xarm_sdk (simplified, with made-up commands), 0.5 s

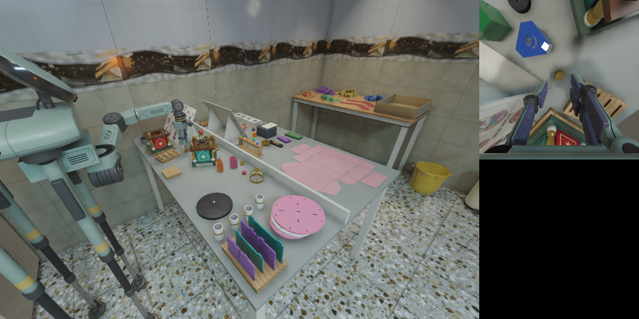R 704 298 88, 0 0 -100, -79 -62 0, 39. Base. Camera 265 -942 663, 51 70 -51, 79 -61 -4
arm.set_servo_cartesian([704.1, 298.3, 87.9, 179.9, -0.3, -51.8])
arm.set_gripper_position(274)
base.move(0.0, 0.0, 0.0)

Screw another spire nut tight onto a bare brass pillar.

arm.set_servo_cartesian([703.7, 298.8, 81.6, 180.1, -0.1, -51.7])
base.move(0.0, -0.1, 0.0)
